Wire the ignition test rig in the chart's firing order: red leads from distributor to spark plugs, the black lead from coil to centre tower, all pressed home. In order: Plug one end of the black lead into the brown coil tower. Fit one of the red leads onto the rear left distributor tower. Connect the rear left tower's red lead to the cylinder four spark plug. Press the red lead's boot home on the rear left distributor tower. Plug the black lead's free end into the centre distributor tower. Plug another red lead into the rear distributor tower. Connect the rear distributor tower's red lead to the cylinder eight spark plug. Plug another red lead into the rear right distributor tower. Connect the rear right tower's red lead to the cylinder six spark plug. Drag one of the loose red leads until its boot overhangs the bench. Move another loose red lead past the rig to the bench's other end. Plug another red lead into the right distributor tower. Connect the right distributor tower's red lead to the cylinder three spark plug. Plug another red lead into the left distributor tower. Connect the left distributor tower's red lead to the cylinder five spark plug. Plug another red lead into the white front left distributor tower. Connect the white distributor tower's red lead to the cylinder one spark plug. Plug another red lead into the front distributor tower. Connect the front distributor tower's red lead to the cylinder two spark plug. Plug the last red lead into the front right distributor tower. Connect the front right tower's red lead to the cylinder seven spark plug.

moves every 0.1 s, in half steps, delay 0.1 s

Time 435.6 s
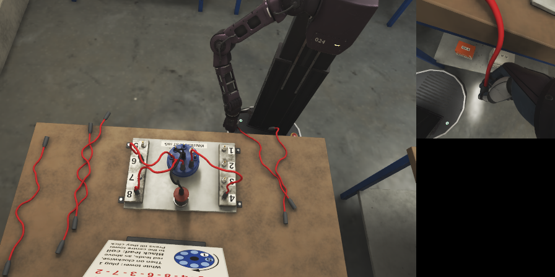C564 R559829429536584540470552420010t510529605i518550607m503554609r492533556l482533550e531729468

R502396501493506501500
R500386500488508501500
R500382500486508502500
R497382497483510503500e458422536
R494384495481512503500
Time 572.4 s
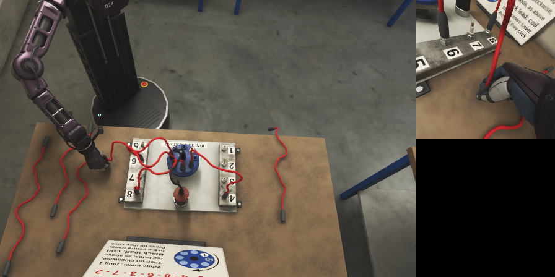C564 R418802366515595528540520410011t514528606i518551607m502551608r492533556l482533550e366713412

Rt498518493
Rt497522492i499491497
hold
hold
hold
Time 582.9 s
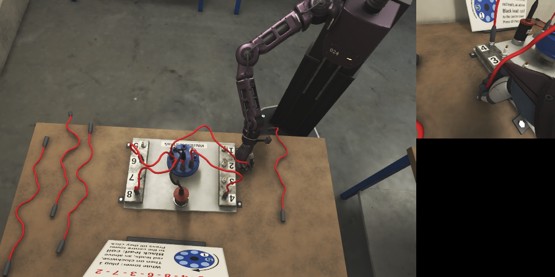C564 R566801365542585468423514437010t513526606i518548607m505550607r492533556l482533550e555728452

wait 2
R502502501t498504499i499496499m500493497
R502504501t500499500i500499500m500499500
Rt500498500i500502500m500502500
R501498503t500497500i500505500m500505500
R494490513t499493499i500512499m500510499
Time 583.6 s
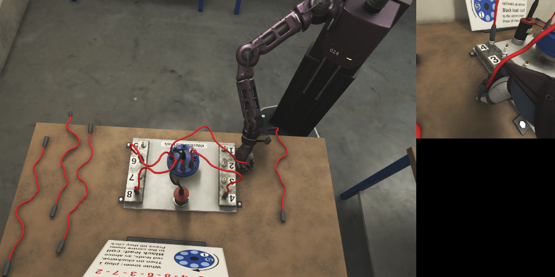C564 R566802365542585468423514437013t514524606i518548607m505550607r492533556l482533550e555729452

R486480527t499488498i500514500m500513499
R484474530t499492499i501512499m500509499
R486478527t499498499i501505499m500504499
R492486518
R496492509t500502500i501499500m500499500
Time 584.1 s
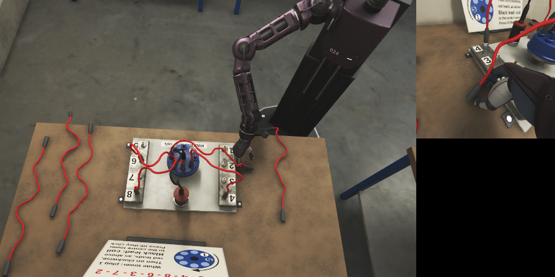C564 R563798370542585468423514437037t513514605i519564606m505563606r492533556l482533550e551726458

R501498503i501499500
R500502500t500501500
hold
hold
hold
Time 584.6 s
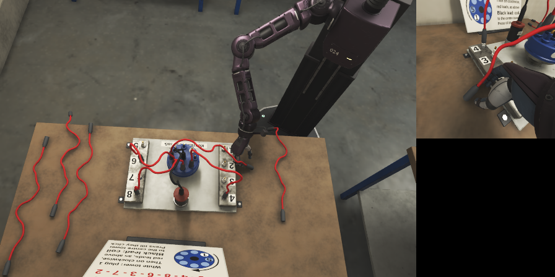C564 R562797371542585468423514437034t512516605i520562605m505562606r492533556l482533550e550726459

hold
hold
hold
hold
hold
hold
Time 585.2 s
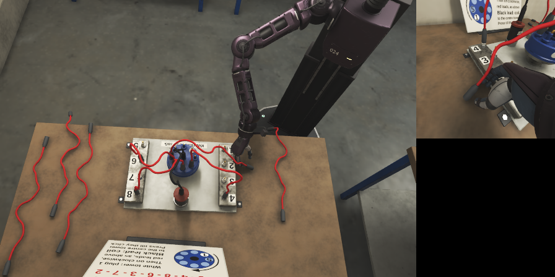C564 R562797371542585468423514437034t513516605i520562605m505562606r492533556l482533550e550726459

R496488509
R491474520
R483462528
R486460527
R493472516
R499488506
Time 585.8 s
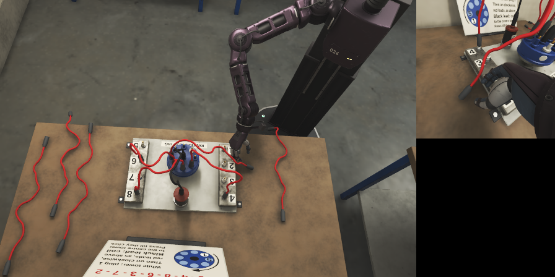C564 R558790376542585468423514438034t513516605i520562605m505562606r492533556l482533550e546721465

hold
hold
R502498501
R501498503e497490497
R498498504e497492501 B500500502
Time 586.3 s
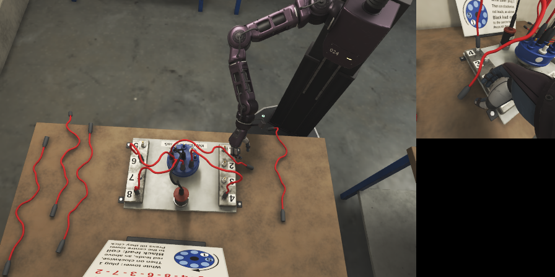C564 R558790376542585468423514437034t513516605i520562605m505562606r492533556l482533550e546721465

R496500505500502500500e498496505 B500501503
R491500509 B500501505
R490500513500502500500 B500501507
R486498516500504500500 B500501509
R483498519 B500502510
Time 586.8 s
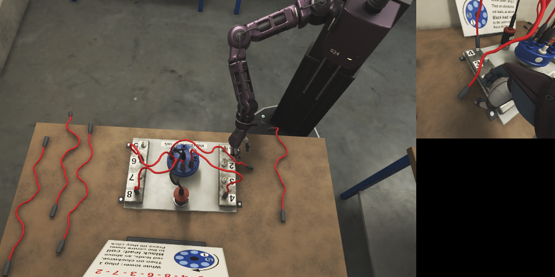C564 R558790376542585468424514437034t513516605i520562605m505562606r492533556l482533550e546719465

R482498520500506500500 B499503512
R479500523500506500500 B499503514
R477500527500506500500 B500503515
R472498529500506500500 B500503516
R468500532500508500500 B500503517
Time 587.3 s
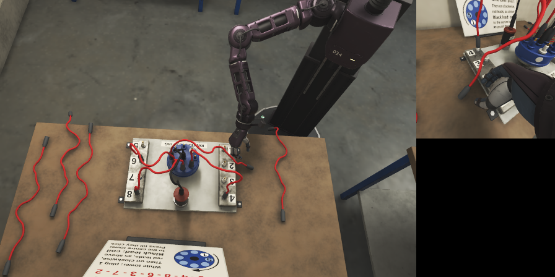C564 R558790376542585468423514437034t513516605i520562605m505562606r492533556l482533550e546719464

R467500533500508500500 B499503519
R466498535500508500500 B499504520
R466498537500508500500 B499504521
R463498538499510502500 B500504522
R462500540499510502500e491486535 B500504523
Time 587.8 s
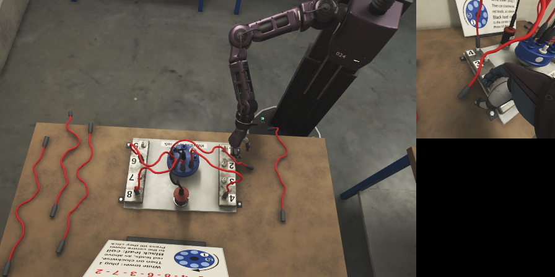C564 R558790377542585468424514437034t513516605i520562605m505562606r492533556l482533550e547717464

R459500543500510500500 B500504524
R460498541500510500500 B499504524
R458500545502510501500 B499505524
R458498545500512500500 B499505524
R456498544500512500500 B500505525
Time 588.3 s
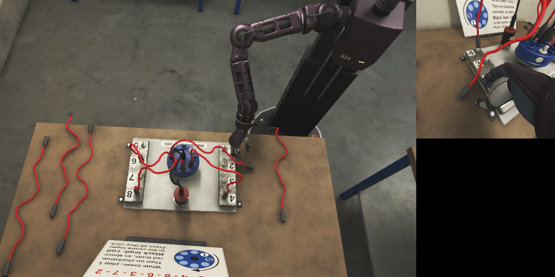C564 R558790377542585468423514437034t513516605i520562605m505562606r492533556l482533550e548714462

R456500544500510500500 B500504525
R456500544500510500500 B499504525
R456500544500510500500 B499505525
R458498545500510500500 B499505525
R461498544500510500500 B500504524
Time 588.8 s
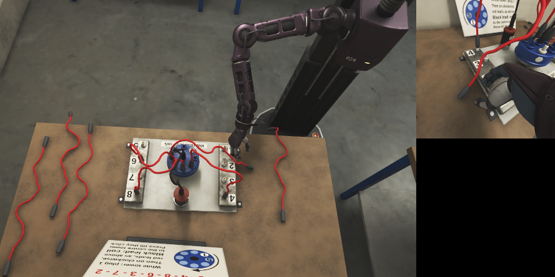C564 R558790376542585468424514437034t513516605i520562605m505562606r492533556l482533550e550711460

R462498540500510500500 B500504523
R460500539502510501500 B499504522
R461500537500510500500 B499504522
R465500539500510500500 B499504521
R466498535500508500500 B500504520
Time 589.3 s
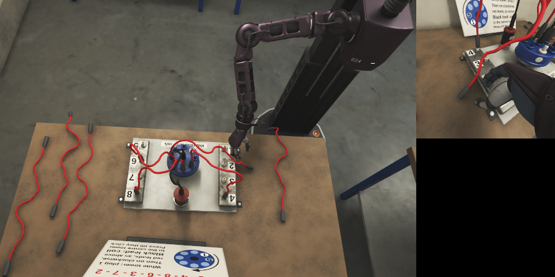C564 R558790376542585468423514437034t513516605i520562605m505562606r492533556l482533550e552708458

R468498532500508500500 B500504519
R469500530499508502500 B500503517
R472500527499506502500 B499503516
R475500526500506500500 B499503515
R479498523500506500500 B500502513
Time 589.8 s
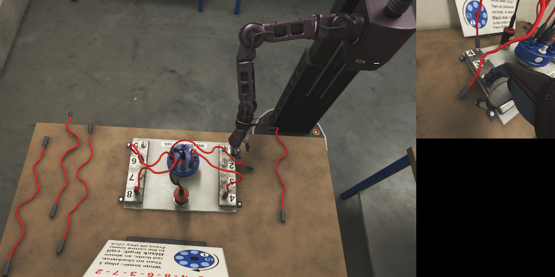C564 R558790376542585467424514437034t513516605i520562605m505562606r492533556l482533550e555705455

R481498522502506501500 B500502511
R484500517 B500502510
R487500514500504500500 B500502509
R490500513 B500501507
R491500509500502500500 B500501505
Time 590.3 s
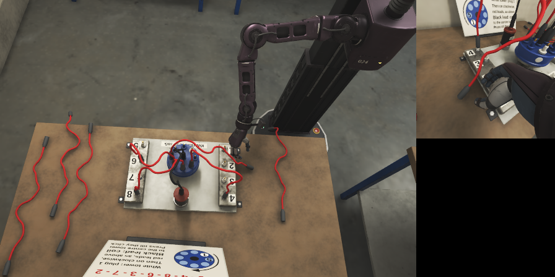C564 R558790376542585468423514437034t513516605i520562605m505562606r492533556l482533550e556703454

hold
R499498502
R502498501
hold
hold
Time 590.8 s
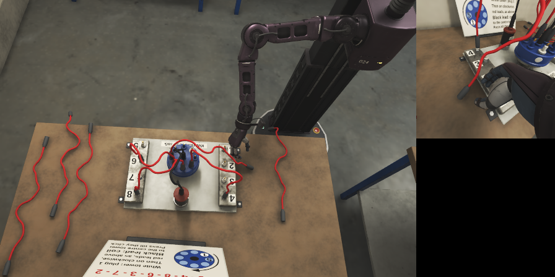C564 R558790377542585468423514437034t513516605i520562605m505562606r492533556l482533550e556703453

R507500499509510491500
R513502499515520481500
R518502499520526476500
R517504501521526477500
R517502501522528479500
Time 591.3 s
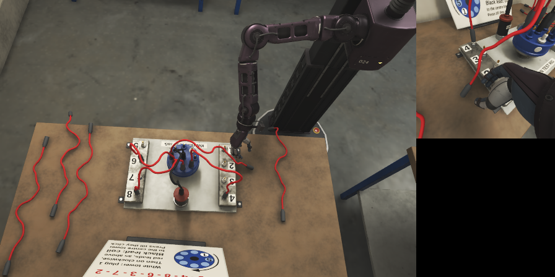C564 R560790377549582471418532453034t513516605i520562605m505562606r492533556l482533550e556703452

R516502503522528479500
R516502503522528481500
R514502502522530481500
R515502500523530484500
R513500499523530484500
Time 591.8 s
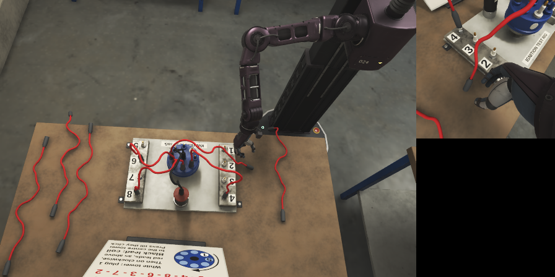C564 R564791377555579473417552482034t513516605i520562605m505562606r492533556l482533550e557704448

R513500501524530487500
R514502502523532488500
R515502500525532489500
R515502500524532491500
R513502499524532491500
